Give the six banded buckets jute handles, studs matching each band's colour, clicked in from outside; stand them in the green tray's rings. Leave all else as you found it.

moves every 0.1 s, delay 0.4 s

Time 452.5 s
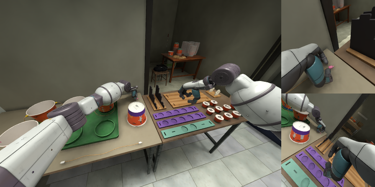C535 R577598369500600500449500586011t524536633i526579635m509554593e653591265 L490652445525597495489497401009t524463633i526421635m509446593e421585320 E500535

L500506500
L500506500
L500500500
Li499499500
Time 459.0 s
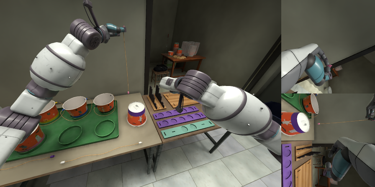C535 R546577372547560565424489564010t524536633i526579635m509554593e638591286 L482498410583494555555489417000t525455633i528431635m509445579e385577306 E500535

R456502503509497494500 L531466469504495493500e536489520
R456502504509496494500 L523476477503497495500
R456502504508496494500 L514485486502498497500
R457502504508497495500 L506493495
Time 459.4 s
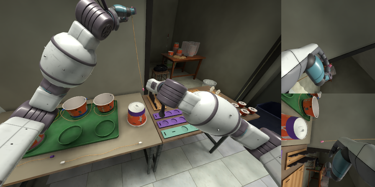C535 R527577374549547574421488560010t524536633i526579635m509554593e623596296 L496481395577480561559488420000t525455633i528431635m509445579e400575315 E500535

R461501503508497495500e472503515 Lt502492496m500499500
R471502503506497496500e481500510 L499500500
R482501502504498498500e488500506
R492500501
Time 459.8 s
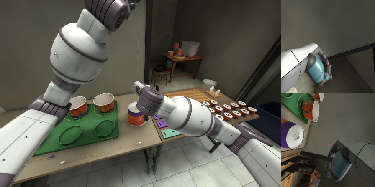C535 R509577376549533581417488555010t524536633i526579635m509554593e608600304 L503473388574475563562488422000t525455633i528431635m509445579e409572320 E500535

hold
hold
hold
hold
